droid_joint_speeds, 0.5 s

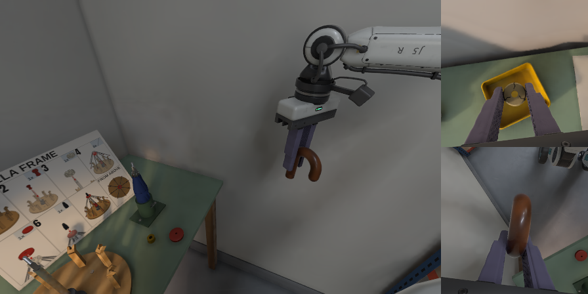R joints -25 116 35 109 -66 89 -148, 390 -372 305, 0 0 -100, 0 100 0, 22. L joints 94 56 -122 79 -113 52 78, 589 497 77, 36 31 -88, 65 -76 0, 35. Torso joints 370. Base. Camera 148 -41 599, 74 -39 -56, -46 -89 0

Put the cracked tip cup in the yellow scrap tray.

[0.00, 0.00, 0.00, 0.00, 0.00, 0.00, 0.00, 1.00, -0.19, -0.14, -0.05, -0.20, -0.02, -0.20, 0.07, 0.75, -0.001, 0.000, 0.000, 0.000]
